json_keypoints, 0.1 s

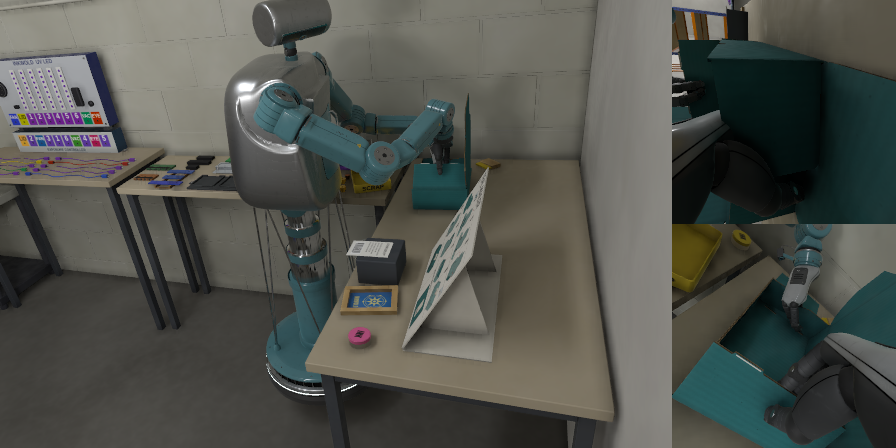R 474 39 134, -6 -20 -98, 24 95 -20, 0, tips 16 36 123, 21 47 124, 5 50 124. L 525 275 16, 67 -15 -73, 18 98 -4, 1, tips 14 -34 125, 20 -47 124, 4 -53 124. Base. Camera 462 -1526 811, -19 86 -47, 98 16 -12
{"right": {"points": [481.0, 63.1, 251.3, 471.9, 30.0, 135.9, 476.8, 48.9, 131.8], "thumb": [15.5, 35.7, 122.6], "index": [21.3, 47.3, 124.3], "middle": [5.2, 50.3, 123.8]}, "left": {"points": [445.0, 293.5, 103.9, 526.7, 285.7, 15.7, 523.0, 265.2, 16.6], "thumb": [14.1, -34.3, 124.5], "index": [20.5, -46.9, 124.4], "middle": [4.2, -53.4, 123.9]}, "base": [0.0, 0.0, 0.000]}

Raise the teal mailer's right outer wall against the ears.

{"right": {"points": [482.5, 62.8, 250.5, 473.8, 31.2, 134.6, 478.6, 50.3, 130.8], "thumb": [18.1, 57.7, 113.5], "index": [18.7, 30.9, 115.6], "middle": [5.1, 44.1, 120.4]}, "left": {"points": [440.3, 294.9, 85.5, 524.8, 284.0, 0.3, 521.0, 264.4, 1.4], "thumb": [16.2, -46.3, 121.2], "index": [20.3, -44.0, 123.1], "middle": [4.3, -53.5, 123.9]}, "base": [0.0, -0.1, 0.000]}
